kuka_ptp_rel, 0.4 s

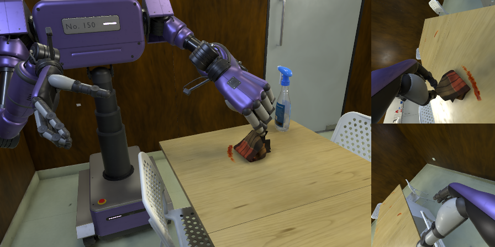R joints 35 15 -35 132 4 -95 125, 757 -70 977, 55 74 -39, 64 -68 -37, 168, tips 26 -19 216, 37 182 218, 7 183 219, -22 184 213, -49 181 180. L joints 52 39 -41 105 9 -99 18, 850 522 850, 2 60 -80, -100 0 -2, 0, tips 19 -77 214, 41 -90 218, 12 -79 110, -18 -75 98, -39 -73 89. Torso joints 368. Camera 1632 -2 1272, -88 26 -40, 31 95 -6

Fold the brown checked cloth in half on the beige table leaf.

L: SET_index({index_x -0.4, index_y 1.4, index_z -0.1})
